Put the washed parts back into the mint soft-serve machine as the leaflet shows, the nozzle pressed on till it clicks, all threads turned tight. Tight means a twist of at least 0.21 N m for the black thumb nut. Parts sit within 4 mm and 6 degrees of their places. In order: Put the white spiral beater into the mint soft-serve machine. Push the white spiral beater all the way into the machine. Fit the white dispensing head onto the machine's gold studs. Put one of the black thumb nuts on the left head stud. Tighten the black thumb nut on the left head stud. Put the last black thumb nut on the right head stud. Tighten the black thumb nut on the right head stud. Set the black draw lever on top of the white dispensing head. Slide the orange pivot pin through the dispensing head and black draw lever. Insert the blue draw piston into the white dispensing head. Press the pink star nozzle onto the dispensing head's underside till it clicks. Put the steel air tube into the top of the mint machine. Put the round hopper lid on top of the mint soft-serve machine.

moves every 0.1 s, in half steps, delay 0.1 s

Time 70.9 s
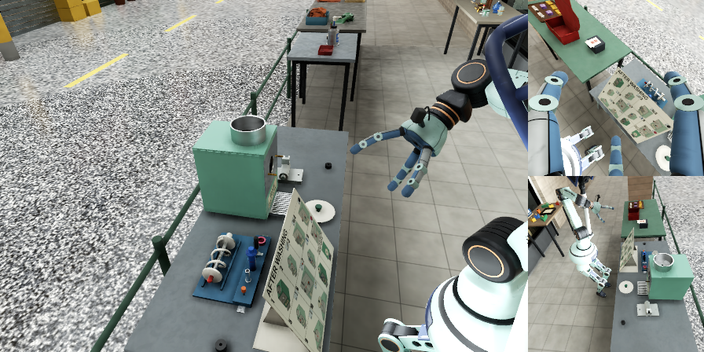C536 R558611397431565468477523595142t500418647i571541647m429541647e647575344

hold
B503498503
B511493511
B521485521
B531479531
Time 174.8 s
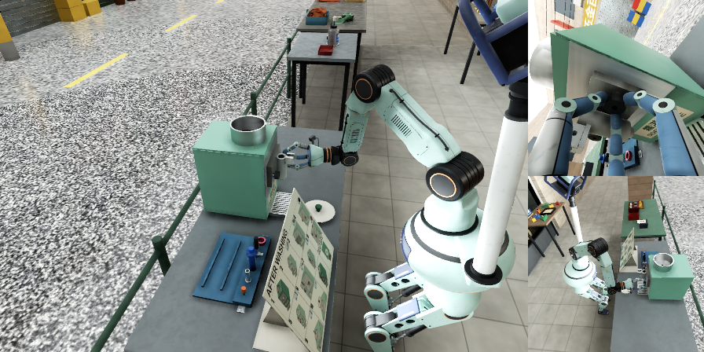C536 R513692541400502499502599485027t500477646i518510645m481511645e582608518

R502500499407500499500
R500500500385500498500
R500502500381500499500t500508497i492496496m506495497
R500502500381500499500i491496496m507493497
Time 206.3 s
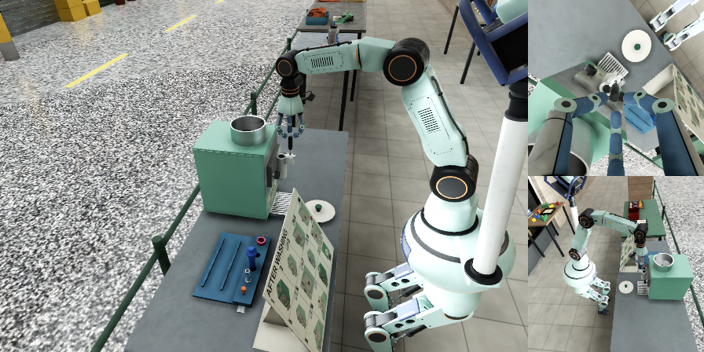C536 R516650522502600503497503400020t500481645i515508645m485509645e589577477

R463478434502546496500t500498501i504502502m497502502
R458500420503554494500
R458518420503556494500i507504503
R459528419504560495500
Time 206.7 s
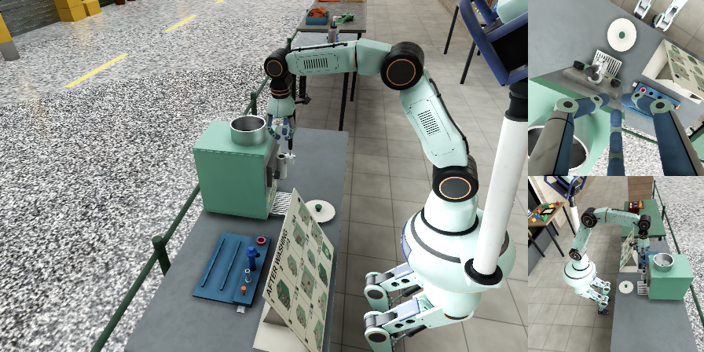C536 R507649506507600504460507409024t500479646i517510646m483510646e583579473

R461536418504560495500
R461540418505562497500
R461542418508562498500
R464542419511562498500
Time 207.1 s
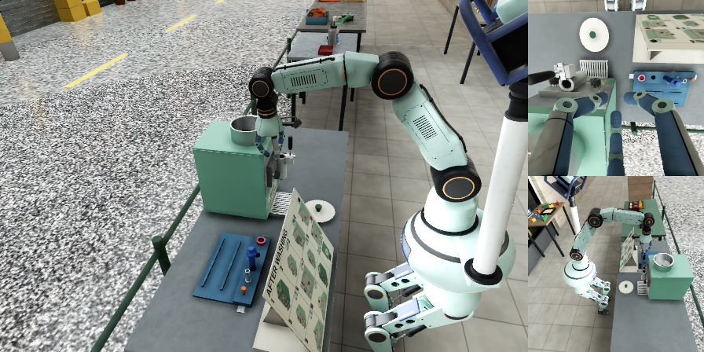C536 R498657488512599506424513437026t500479646i518511646m482511646e575584468

R466542423512560500500
R468546422511562503500
R469546423512562505500
R469544423515562505500
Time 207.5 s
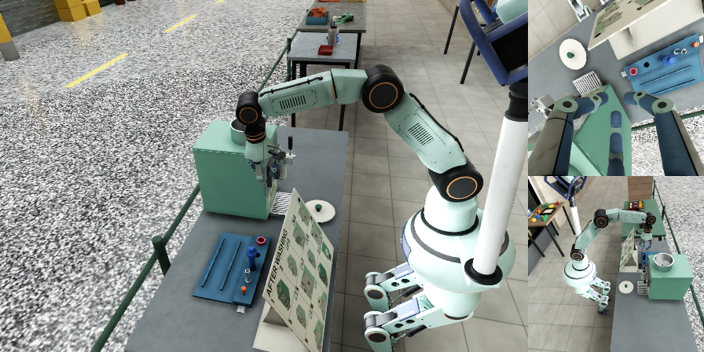C536 R491667472515598510404517479026t500479646i518511646m482511646e567590462

R470546422515562505500
R470548422515562510500
R471548424516562511500
R475546426517562513500
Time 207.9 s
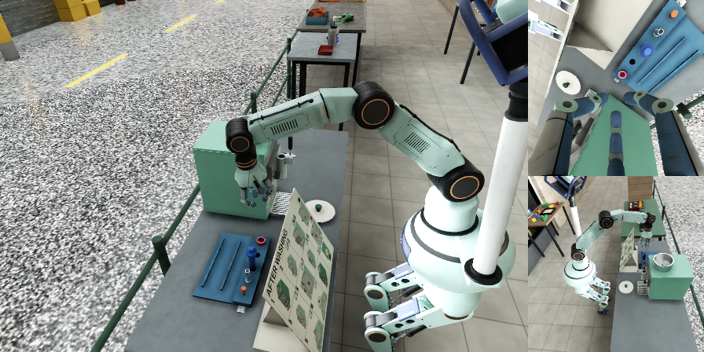C536 R485677455515598516404510526026t500479646i518511646m482511646e560598453

R478546427515562514500
R478548427515562517500
R478548427516562519500
R481548428517562520500
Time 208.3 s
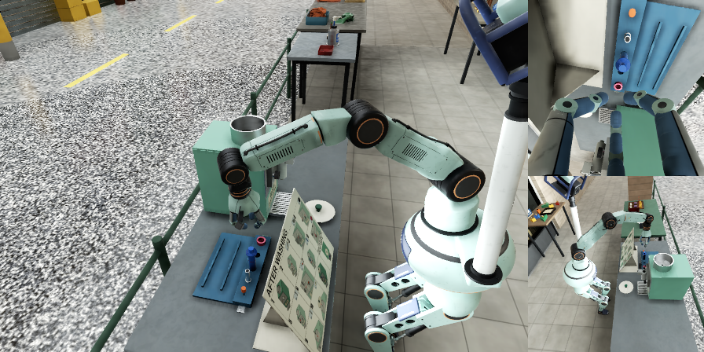C536 R480687439512597522426494567026t500479646i518511646m482511646e555607444

R482550427516560523500
R483552429515560526500
R484556430514560527500
R487562435512556528500
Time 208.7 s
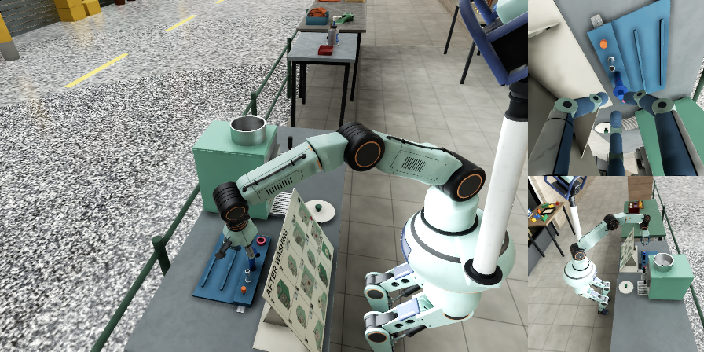C536 R476698424506595530465474590026t500479646i518511646m482511646e551618433

R490568441510552529500
R492572456508538521500
R495570475504522514500
R497558490501510506500
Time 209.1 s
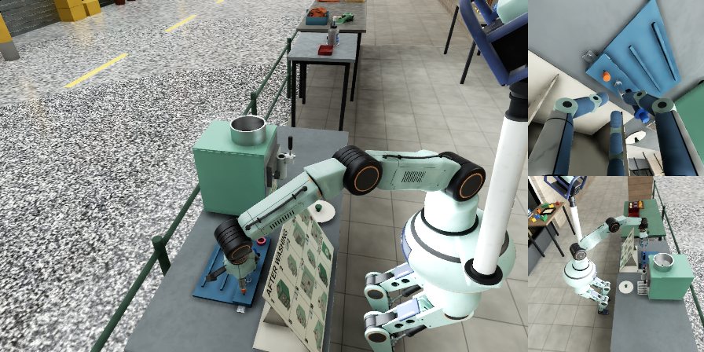C536 R473714415500594535497465593026t500479646i518511646m482511646e549629425

R501542497
R500524500
hold
hold
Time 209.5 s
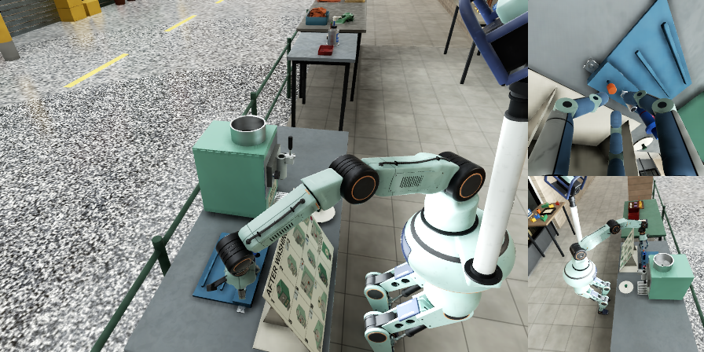C536 R473720414500593535498465593026t500479646i518511646m482511646e549632425

hold
hold
R499512503
R496526505
R496534505
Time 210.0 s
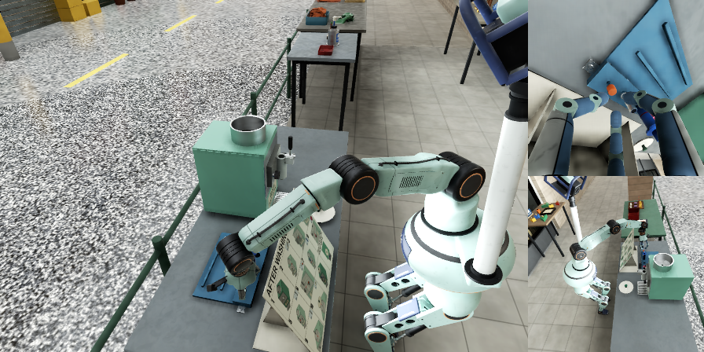C536 R473722415500594535498465593026t500479646i518511646m482511646e548634425

R497536502t500505500i495497500m505497500
R498528501t500503500i499499500m501499500
R500520500t500505498i494496497m507496497
R500510500t500504500i496498500m504497500
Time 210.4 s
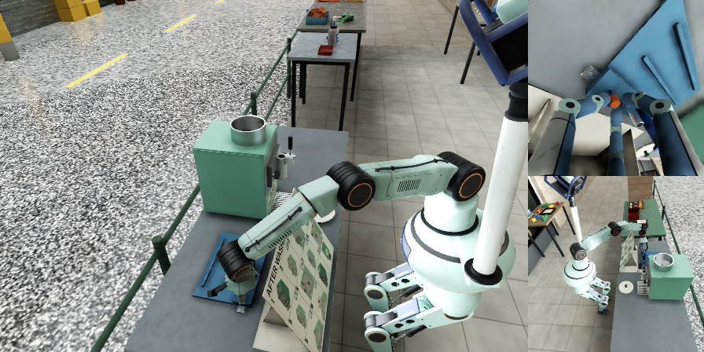C536 R473729415500594535498465593019t500482646i516509646m485509646e547638425

hold
hold
Rt500500499i498499499m502499499
Rt500504497i493496495m508496495
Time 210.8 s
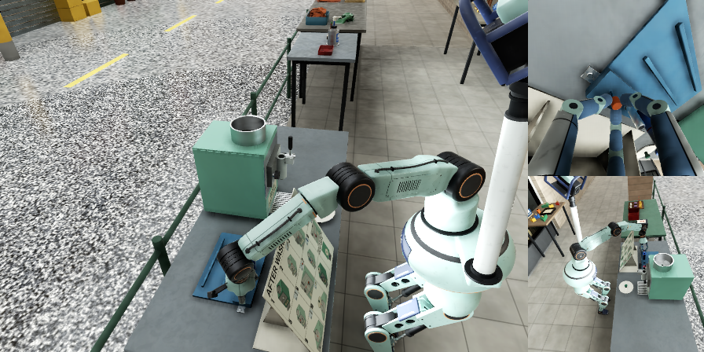C536 R473729415500594535498465594014t500485646i513508647m487507647e547638425

Rt500509495i488493492m513493491
Rt500510495i487493492m514493491
Rm513493493
R501498502t500509496m512494493
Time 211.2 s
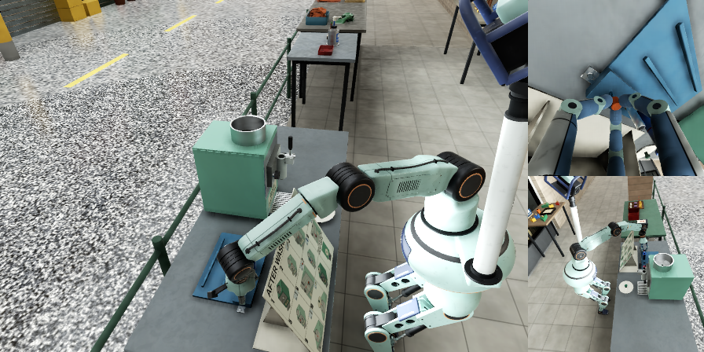C536 R473729415500594535498465594011t500486645i512506645m489506645e547639425

R501484502
R500466500
R503450501497500499500
R509442504495498496500
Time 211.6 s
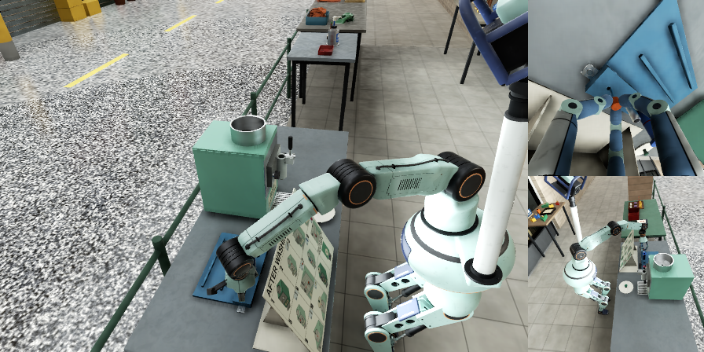C536 R473723415500594535498465594011t500486645i512506645m489506645e548634425

R522428517488496488500
R535418535483494482500
R544422567480492477500
R551434593479488476500
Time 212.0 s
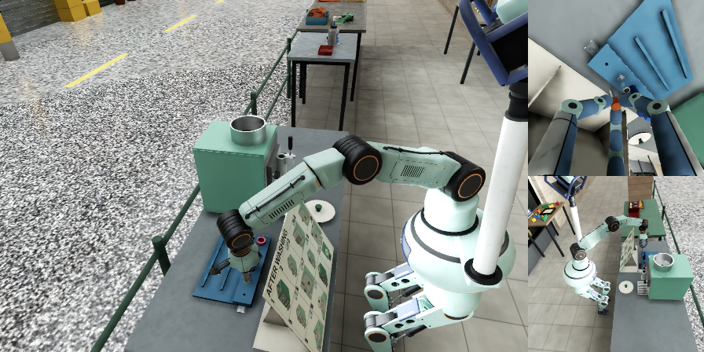C536 R480706423510597524490477597011t500486645i512506645m489506645e552617434

R548454613480486482500
R542472622481486488500
R540484630483486491500
R538494631486486496500
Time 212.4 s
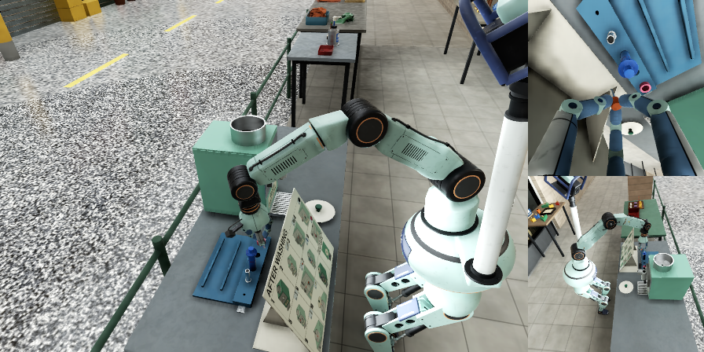C536 R490699448518598511478493597011t500486645i512506645m489506645e558602451

R538500626487488501500
R541502624486488504500
R552500623487486505500
R562498617485484506500
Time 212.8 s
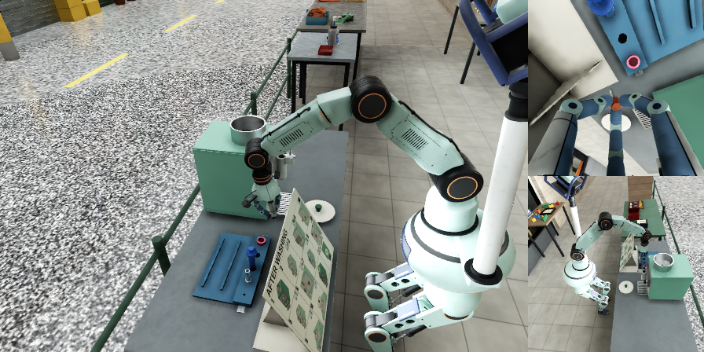C536 R500700475514599502468503595011t500486645i512506645m489506645e565593466

R579490606482484506500
R591480590481486504500
R603470572478488502500
R609464559474490499500
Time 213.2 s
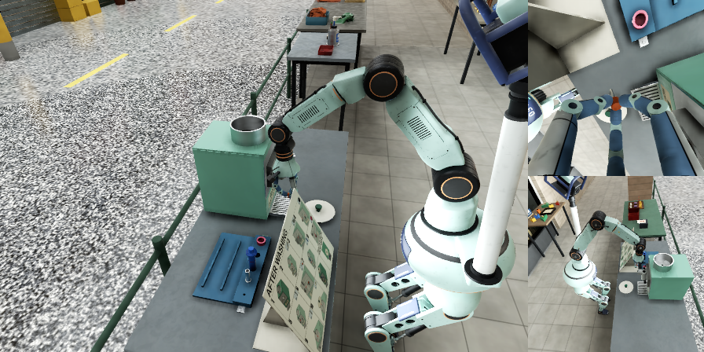C536 R520696495511599487458516589011t500486645i512506645m489506645e578584476

R611460562467494499500
R603462569458502499500
R581468589447510505500
R555472612439516511500
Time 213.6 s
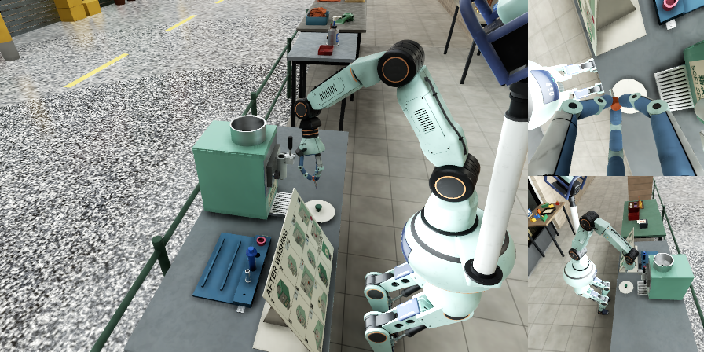C536 R541687509508590457459542581011t500486645i512506645m489506645e588581487

R514480626435522520500
R476486628437526528500
R447490619442528536500
R435492601446528541500
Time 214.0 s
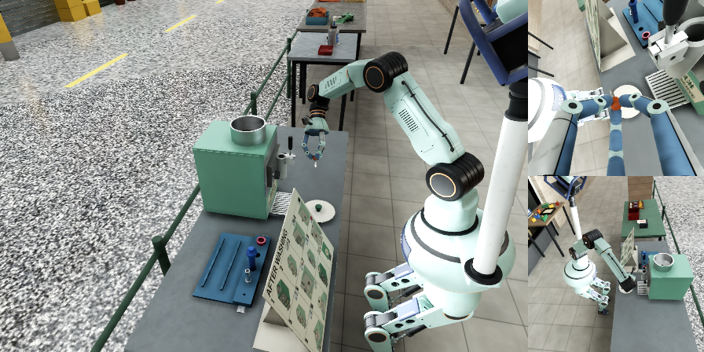C536 R537682535481561423460567563011t500486645i512506645m489506645e587602517

R427496573450526541500
R430498539459520533500
R448500503474514522500
R471502478487506510500
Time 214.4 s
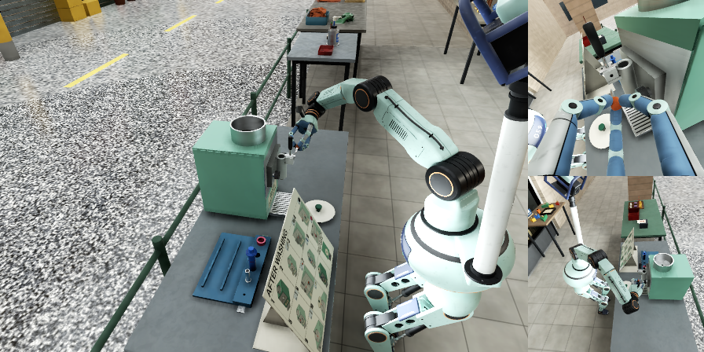C536 R523680545457529414452573549011t500486645i512506645m489506645e585622529

R485500479495502503500
hold
hold
hold
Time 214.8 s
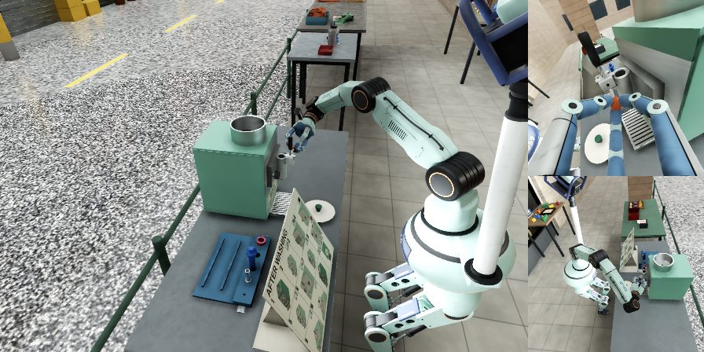C536 R521680542456526414451573548011t500486645i512506645m489506645e584622528

hold
hold
R499502498
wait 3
R499500498498498501500
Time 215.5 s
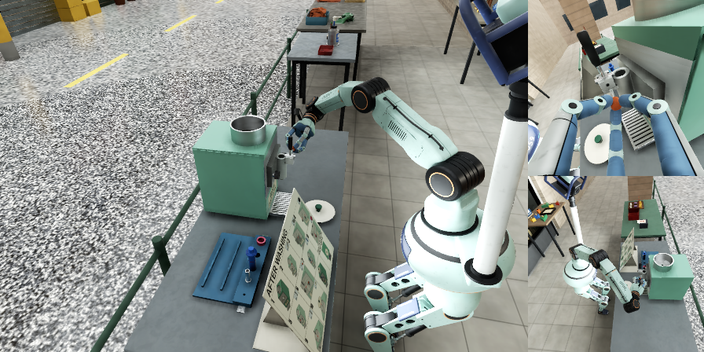C536 R521680542456526414451573548011t500486645i512506645m489506645e584622528

R497500495494494501500
R495502491490492503500
R494504490490490503500
R494502490494494501500
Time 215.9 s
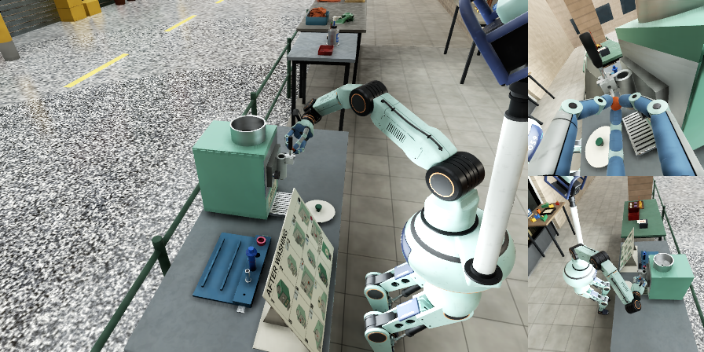C536 R521680540460521411447574541011t500486645i512506645m489506645e583627529

R496500489
R497498488
R497500488
R498500489
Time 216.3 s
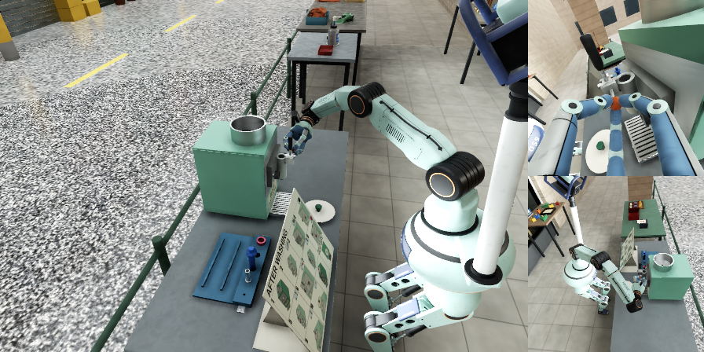C536 R520680538461520410447575540011t500486645i512506645m489506645e582626528

R497500490
R497500488
R497500488
R497500490
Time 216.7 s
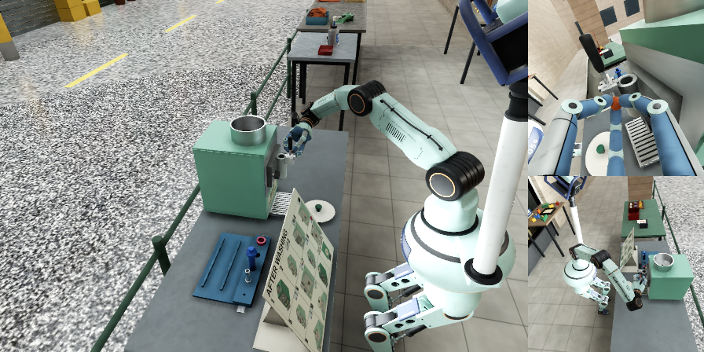C536 R519680535461520410447575540011t500486645i512506645m489506645e581624527

R497500490
R498500489
R498500489
R497500488
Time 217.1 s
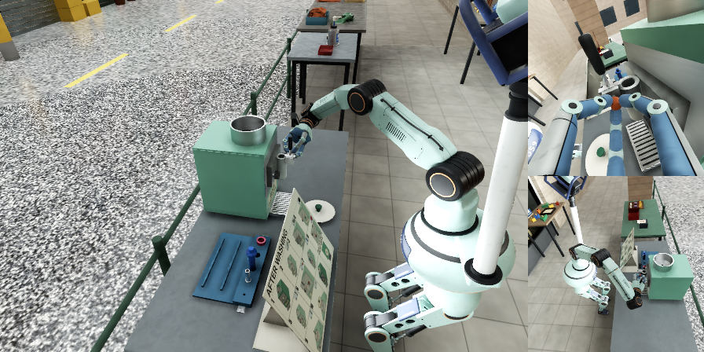C536 R519680533461520410447575540011t500486645i512506645m489506645e581622526

R496500489
R496500489
R498500492
R500500500m512492493
